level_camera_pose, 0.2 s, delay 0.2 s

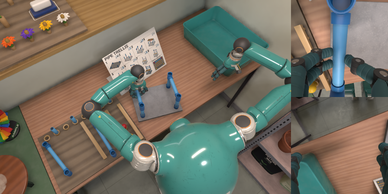R 431 995 691, 0 100 0, -96 0 -27, 126, tips 0 -75 146, 12 74 147, -12 74 147. L -72 1112 629, -3 100 -1, 97 4 25, 15, tips 0 15 144, 12 -17 145, -12 -17 145. Base. Camera 2093, -2 88 48, 100 3 0
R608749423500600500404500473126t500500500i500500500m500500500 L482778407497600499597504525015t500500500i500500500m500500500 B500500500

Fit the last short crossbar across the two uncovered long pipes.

L482778407497600499597504525019t500503500i500498500m500498500
